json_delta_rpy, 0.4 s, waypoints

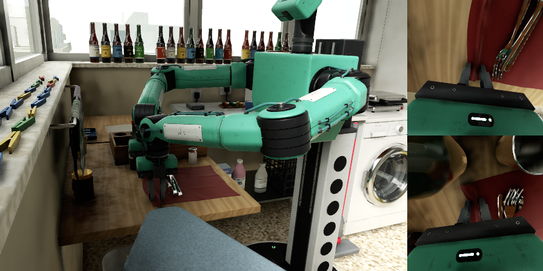R 602 -66 13, 0 0 -100, -100 7 0, 21. L 612 104 13, 0 -1 -100, -100 7 0, 21. Camera 827 925 450, -38 -88 -28, -92 39 3

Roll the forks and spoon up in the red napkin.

{"right": {"position": {"x": -5.4, "y": 0.1, "z": -1.9}, "grip": 0.11}, "left": {"position": {"x": -5.8, "y": 0.3, "z": -2.0}, "rotation": {"roll": 0.1, "pitch": 0.5, "yaw": 0.0}, "grip": 0.11}}
